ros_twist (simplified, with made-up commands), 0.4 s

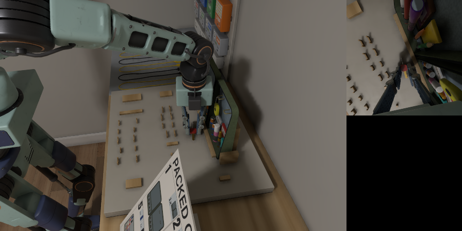R 580 -63 50, 2 6 -100, 99 -16 1, 21. Base. Camera 457 -605 618, 8 73 -68, 99 -15 -4

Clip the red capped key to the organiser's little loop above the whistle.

twist: {linear: {x: -0.018, y: -0.024, z: 0.091}, angular: {x: 0.39, y: -0.32, z: -0.55}}
gripper: {position: 0.016}
cmd_vel: {linear: {x: 0.000, y: 0.000}, angular: {z: 0.000}}
